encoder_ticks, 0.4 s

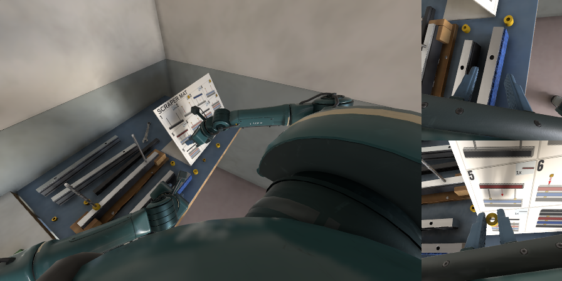R joints 40 71 -62 110 -126 36 21, 501 -294 133, 61 29 -74, 43 -90 0, 20. L joints 60 5 -105 102 -163 71 34, 373 -127 73, 54 -35 -77, -84 -27 -47, 46. Torso joints 436. Base. Camera 90 -54 605, 53 -46 -71, -66 -75 0
2500,2853,1341,3295,618,2452,2282,20,2729,2105,854,3209,190,2852,2434,46,436,0,0,2048

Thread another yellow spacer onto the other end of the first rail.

2595,2752,1371,3336,632,2620,2295,14,2729,2105,854,3209,190,2852,2434,46,436,0,0,2048
